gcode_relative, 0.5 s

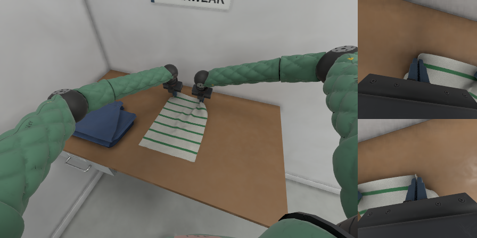R 869 -290 826, 27 -15 -95, -50 -86 0, 3. L 957 -135 825, 27 -16 -95, -51 -86 0, 2. Base. Head -10 48. Camera 146 -18 1511, 65 -11 -75, -17 -98 0

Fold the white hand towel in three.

T1 G91 G1 X0.5 Y1.4 Z0.2 A0.0 B0.0 C0.0 S0.0
T2 G91 G1 X-0.2 Y2.0 Z0.0 A0.0 B0.0 C0.0 S1.4
